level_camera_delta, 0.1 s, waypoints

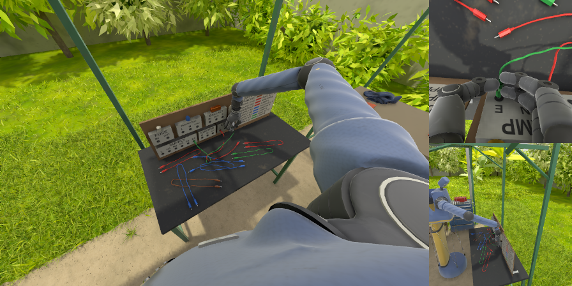R 145 819 862, -3 100 4, -85 -1 -52, 0, tips 0 -13 160, 15 7 161, -15 11 162. Base. Head -23 49. Camera 909, 0 76 65, 100 0 0

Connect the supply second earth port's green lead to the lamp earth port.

R497497505501500500499t500517489i500488492m500483491 B500500500 E503500
